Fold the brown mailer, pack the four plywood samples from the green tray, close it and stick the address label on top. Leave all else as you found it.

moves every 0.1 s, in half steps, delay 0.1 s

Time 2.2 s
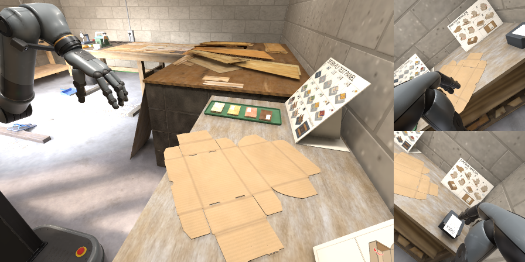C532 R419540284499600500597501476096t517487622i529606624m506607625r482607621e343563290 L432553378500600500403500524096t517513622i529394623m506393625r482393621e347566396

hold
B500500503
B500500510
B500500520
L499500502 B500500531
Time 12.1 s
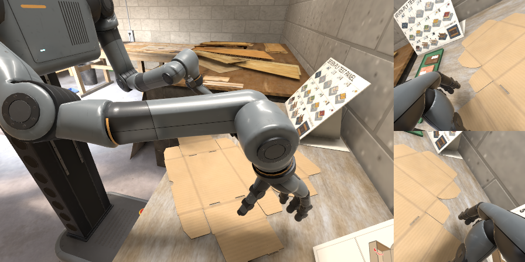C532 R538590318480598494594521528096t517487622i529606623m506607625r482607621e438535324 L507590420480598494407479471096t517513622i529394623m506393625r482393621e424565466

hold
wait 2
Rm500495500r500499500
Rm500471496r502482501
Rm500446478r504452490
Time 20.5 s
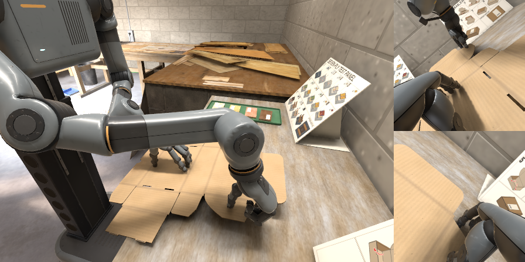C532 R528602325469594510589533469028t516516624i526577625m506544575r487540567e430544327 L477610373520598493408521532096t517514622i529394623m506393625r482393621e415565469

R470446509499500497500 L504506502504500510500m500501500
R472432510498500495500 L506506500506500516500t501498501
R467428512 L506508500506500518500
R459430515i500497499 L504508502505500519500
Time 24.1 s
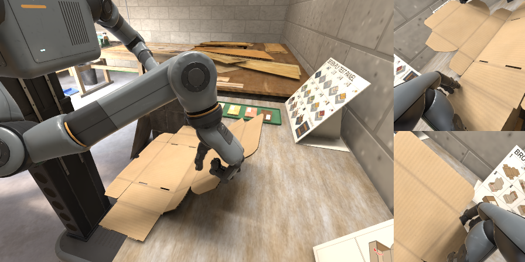C532 R509576331472595509590530469029t516515624i526578625m506544575r487540567e417553323 L499610437507600494428509569096t517514621i529394623m506393624r482393621e421533517

L498506499t501498501
hold
Lt501497501
R493494501500498500500 L498508499500498500500t502497501
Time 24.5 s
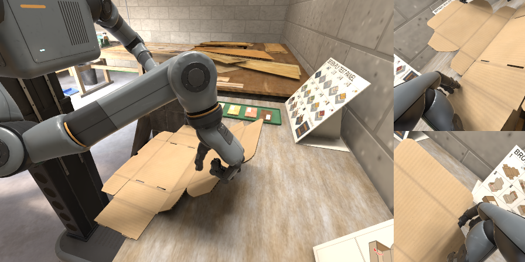C532 R509576331472595509590530469029t516515624i526578625m506544575r487540567e417553323 L499610437507600494428509569096t516515621i529394623m506393624r482393621e421533516

R470474509499490497500e479506487 L497518497500492500500t502496501
R446454516500482496500 L496526494499488502500t503496502
R429452520501476498500i500499500 L495522496t504495502m500501501
R422462520500476500500
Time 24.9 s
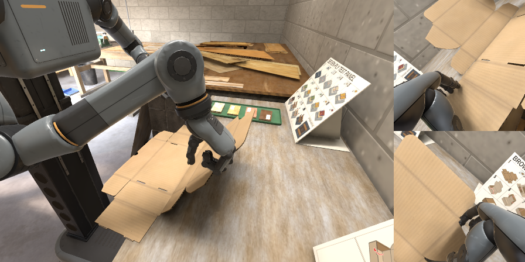C532 R505572332473596507592528473029t516515624i526578625m506544575r487540567e413554321 L499611436508599493426510567096t515515621i529394623m506392624r482393621e418536514

R419474523499476502500i500498500 Lt506494502m500503502
R417482522501476503500 Lt507494502
R415494523501474503500 L496518498504496506500
R416504524501474503500i500497500 Lt508494502m500504503
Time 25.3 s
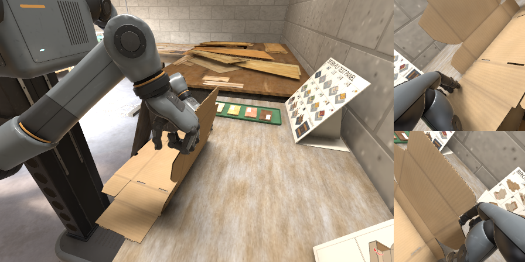C532 R485564338474596502596526493030t516515624i526579625m506544575r487540567e401558320 L499612436509599492426512566096t514514621i529394623m506391623r482393621e417537514

R416514524500476504500 Lt508494502
R419524523500476504500 L499518497t508493502m500505503
R424536522501476503500 Lt508494502m500506502
R430544523501476503500i500498500e409498506 Lt507494502m500507502
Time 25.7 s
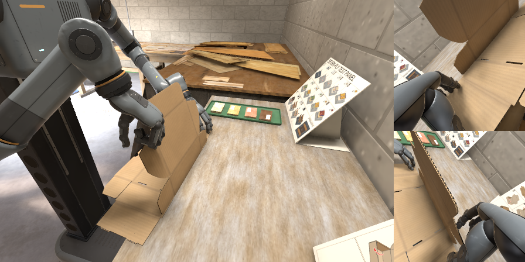C532 R466566343473596496596527511029t516515624i526578625m506544575r487540567e384560319 L499612436510599493426512566096t516512622i529394623m506390624r482393621e417537514

R440546519501478503500i500498500e416510552 L497518501t506495501m500508502
R453546515500480500500e425520597 Lt506496501m500509502
R462542513500484500500e440512583 Lt506497500
R476530510500488500500e459502552 Lm500510502
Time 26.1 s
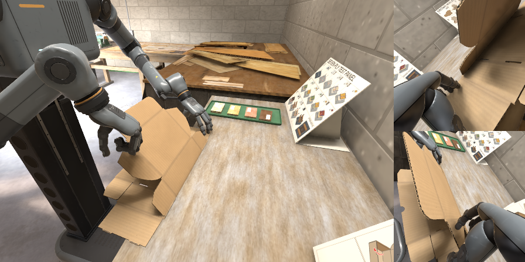C532 R451576347474596492592527527029t516515624i526577625m506544575r487540567e365562330 L499612436510599493426512566096t518511622i529394623m506389624r482393621e417537514

R503500497502500496500e497508555 Lt505497501m500511503
R531470487503508493500e532514552 Lt504497501m500512503
R557452478505506489500e560512501 Lm500512502
R572446472504502486500i500500499e576508462 L497518501t503496501m500513502
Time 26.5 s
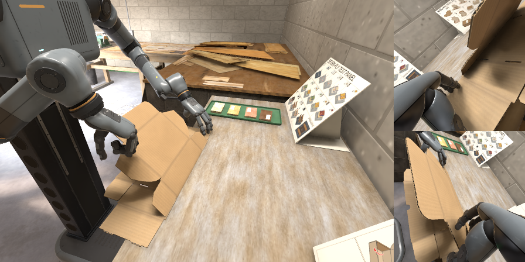C532 R451576347478597493593523529028t516515624i526576625m506544575r487540567e363564342 L499612436510599493426512566096t519512621i529394623m506390624r482393621e417537514

R581454466504502484500e575502445
R587464462504500484500i500501500e571496454 Lt502496501m500514503
R586474460504500484500 Lm500514503
R581476460504500486500i500501500 Lm500515503
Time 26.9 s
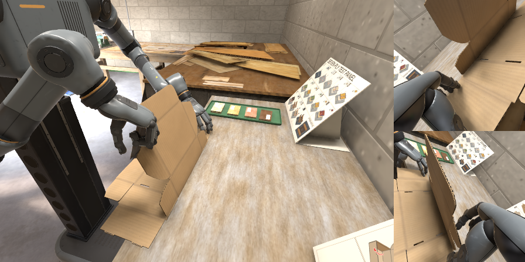C532 R468566340489599497595512529029t516515624i526577624m506544575r487540567e379565333 L499612436510599493426512566096t519512622i529394623m506390624r482393621e417537514

R563466459503500488500 Lt501496501
R542458461 Lm500516503
R521472476502500496500 Lm500516503
Lt500496501m500517503
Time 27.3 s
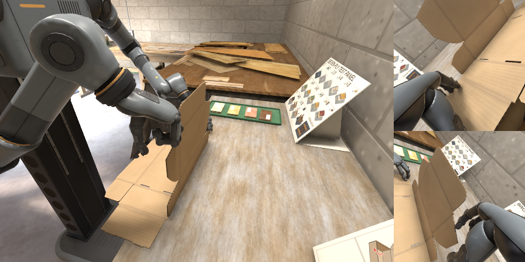C532 R482558331496600499596504529029t516515624i526578624m506544575r487540567e392563328 L499612435510599492425513565096t519512622i529394623m506390624r482393621e417538514

hold
Lm500518502
Lt500496501
Lm500519502
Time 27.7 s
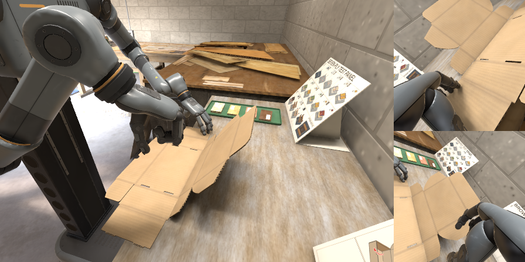C532 R483557331497600500596503529029t516515624i526578624m506544575r487540567e393562328 L499612435510599492425513565096t518512622i529394623m506390624r482393621e416538514

R504502502
Lt500495501
Lm500519503
Lm500520503
hold
R504502500
Lm500521502
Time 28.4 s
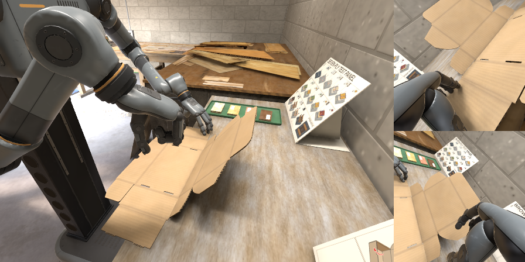C532 R483557331497600500596503529029t516515624i526578624m506544575r487540567e393562328 L499612435510599492425513565096t517511622i529394623m506391624r482393621e416538513

hold
Lm500522502
hold
hold
hold
Lm500522503
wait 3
Lt501496501
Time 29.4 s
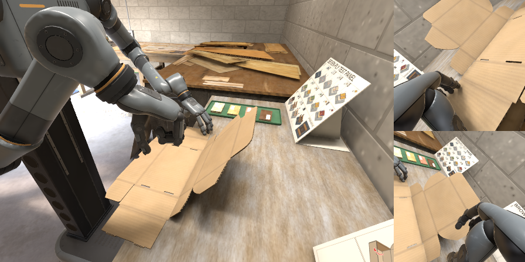C532 R483557331497600500596503529029t516515624i526578624m506544575r487540567e393562328 L499612435510599492425513565096t517511622i529394623m506392625r482393621e416538513

hold
R502500501 Lm500521502
Lt502496501
hold
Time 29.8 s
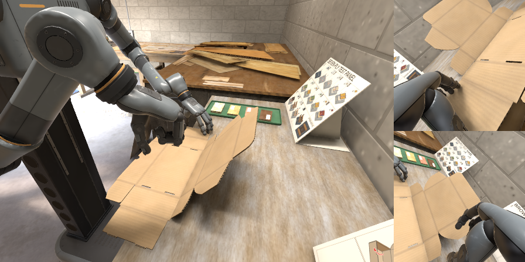C532 R483557330497600500596503529029t516515624i526578624m506544575r487540567e393562328 L500611435511599492425513565096t516511622i529394623m506394625r482393621e416538513

Lt502497501
Lm500519502
hold
Lt502497501m500518501
hold
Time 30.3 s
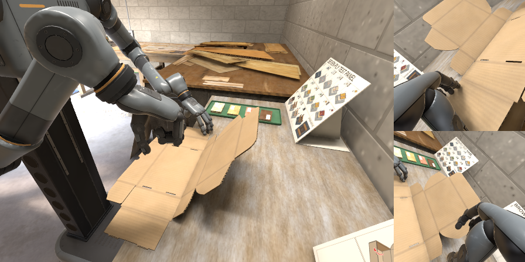C532 R483557330497600500596503529029t516515624i526578624m506544575r487540567e393562328 L500611435511599492425513565096t517510622i529394623m506395625r482393621e416538513

Lt503497501
Lm500517502
Lm500516502
hold
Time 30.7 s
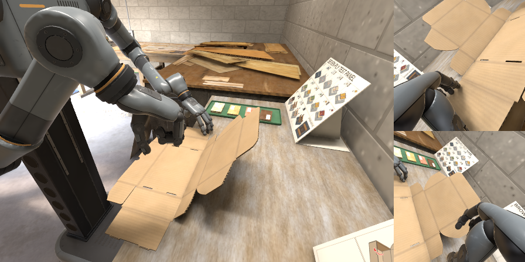C532 R483557330497600500596503529029t516515624i526578624m506544575r487540567e393562328 L500611435511599492425513565096t518510622i529394623m506395625r482393621e417538513

Lm500515502
hold
Lm500515502
R502502501 Lt501498500m500514502
R490522504501496498500 L491490505505502509500
R474550511502490496500 L488448504505512509500
R462564513502486496500i500500501 L488440482505524504500t500501500m500505500
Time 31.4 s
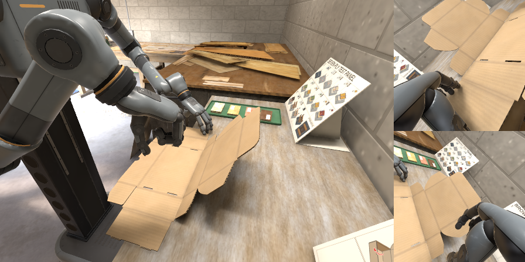C532 R482559331498600500595502530029t516515624i526578624m506544575r487540567e390563329 L499610436509599493426512566094t518508622i529394623m506401626r482393621e417536515

R458566513502486494500 L487468462506532502500t499504500m500489499
R459568511502486494500 L488492452505536504500m500486498
R459568509502486494500 L490498450503538503500m500488498
R455562520504488491500e421494534 L489498452504540502500t499502500
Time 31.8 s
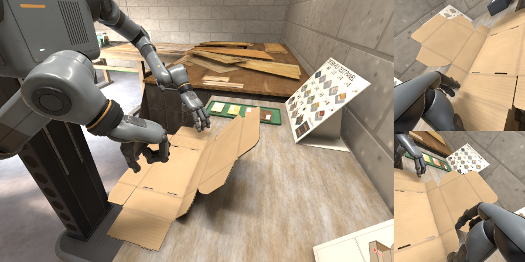C532 R473574334502600501591498540029t516515624i526578625m506544575r487540567e373564332 L496603429506600494442508581096t518511622i529394623m506399626r482393621e429526518

R449552535508492486500 L486498455504538502500
R444542542510496482500 L486496455502538501500m500499500
R442542541510498480500 L487496453501538503500
R443544539510498480500 L488498452503538503500
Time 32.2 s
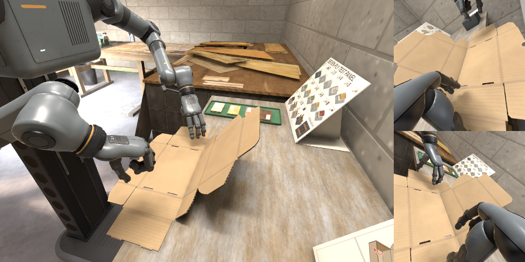C532 R463585341512599506588487546029t516515624i526578625m506544575r487540567e353561342 L494602419504600496468505595096t517513622i529394623m506393624r482393621e443522515

R445544540510498482500 L488498450504538502500
R447540545510502482500e420446532 L489498452502538501500
R450534553510508480500e423440524 L487498453502538501500
R452528558510510480500 L487498453502538501500
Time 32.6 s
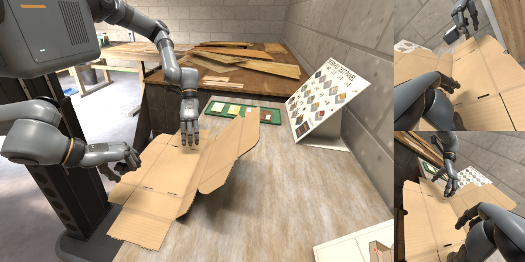C532 R451595350526596513585471544029t516515624i526578625m506544575r487540567e334551351 L491602408501600497497503600096t517513622i529394623m506393625r482393621e455521507

R452528558510510480500 L489498454504538502500
R454530559510512480500 L492518466502526501500
R457530558510512482500 L497546486500510500500
R476546553507508488500 L499550497
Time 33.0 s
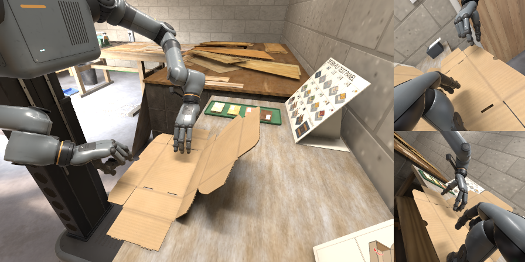C532 R442600362539590517583457536029t516515624i526578625m506544575r487540567e320538355 L489602399500600499522501598096t517513622i529394623m506393625r482393621e463523498

R502568546e519524486 L502536501
R533556529 L502522501
R554522510500500500500
R548490498499500502500
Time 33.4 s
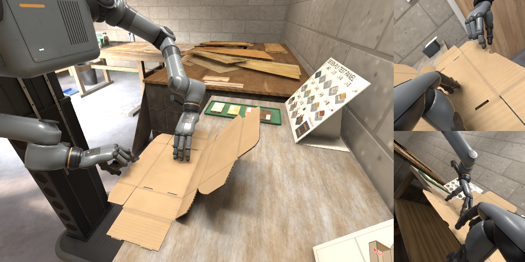C532 R441612373547586518581450530029t516515624i526578625m506544575r487540567e322540353 L488610398501600497524503597096t517513622i529394623m506393624r482393621e463527496

R528466496498500506500e509504545
R517452496496500509500e502496542 Lt500499500
R521444496495500511500e508500538 Lm500499501
R534444490495500513500e521512528
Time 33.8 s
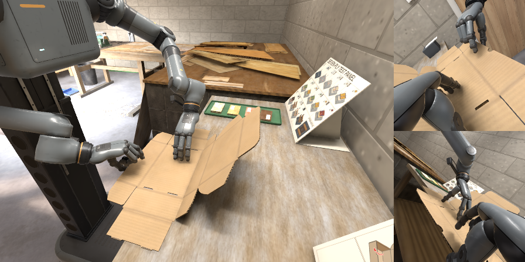C532 R448606373544588517583453531031t517513624i526578625m506544575r487540567e326543362 L488610398501600497524503597096t517514622i529394623m506393624r482393621e463527496

R547448485495500513500t500505500e537528515 Lt499498501m500500502
R557464483496500516500e550544495
R562480480496500514500t500501500e560554471
R560496480495500513500e562552454 Lt498499500m500501501
